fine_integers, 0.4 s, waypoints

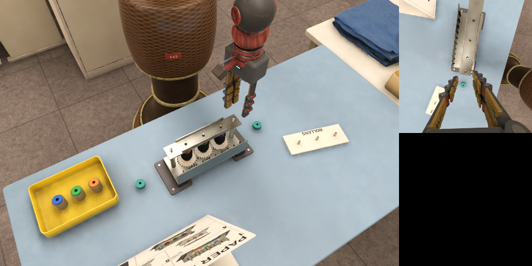R 582 159 173, 1 -1 -100, -82 -58 0, 39. Base. Camera 1100 -4 817, -56 6 -82, 12 99 0
58240,15860,17252,27862,-14466,167,3935,0,0,0

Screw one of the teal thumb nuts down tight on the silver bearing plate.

55090,23282,12252,29174,-11724,-2,3935,22,6,0
